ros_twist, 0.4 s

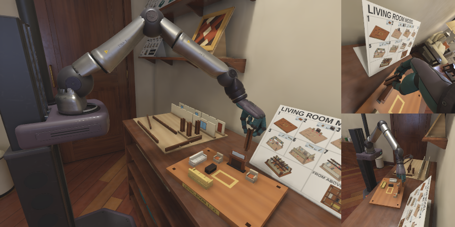R 647 -310 184, 0 0 -100, 48 -88 0, 17, tips 15 32 124, 23 64 125, 6 64 125, -10 42 56, -22 41 51. Base. Camera 71 -690 460, 46 83 -32, 88 -48 2

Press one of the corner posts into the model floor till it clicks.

twist: {linear: {x: 0.001, y: -0.200, z: -0.050}, angular: {x: -0.01, y: 0.01, z: -0.47}}
gripper: {position: 0.002}
thumb: {thumb_x: 0.000, thumb_y: 0.000, thumb_z: 0.000}
index: {index_x: 0.000, index_y: 0.000, index_z: 0.000}
middle: {middle_x: 0.000, middle_y: 0.000, middle_z: 0.000}
ring: {ring_x: 0.000, ring_y: 0.000, ring_z: 0.000}
little: {little_x: 0.000, little_y: 0.000, little_z: 0.000}
cmd_vel: {linear: {x: 0.000, y: 0.000}, angular: {z: 0.000}}
